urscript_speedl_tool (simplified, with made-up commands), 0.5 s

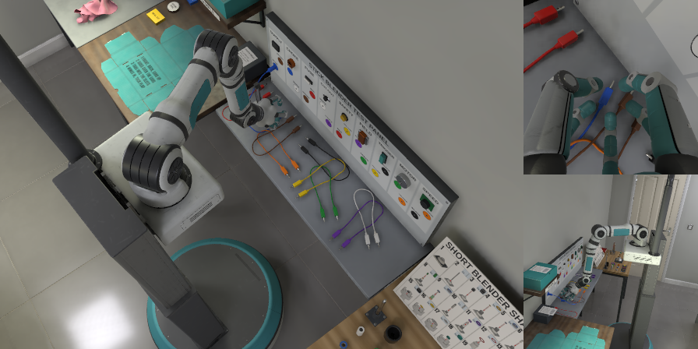R -65 1635 1101, 42 73 53, 61 21 -76, 44, tips 0 -30 147, 29 -9 147, 18 24 147, -18 24 147, -28 -9 147. Base. Camera 1692, -6 89 45, 100 7 0

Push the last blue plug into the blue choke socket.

speedl(in_tool([-0.009, 0.011, 0.056, 0.01, 0.02, 0.01]), a=5)
rq_move(184)
set_thumb([0.000, 0.000, 0.000])
set_index([0.000, 0.000, 0.000])
set_middle([0.000, 0.000, 0.000])
set_ring([0.000, 0.000, 0.000])
set_little([0.000, 0.000, 0.000])
set_base([0.000, 0.000, 0.000])
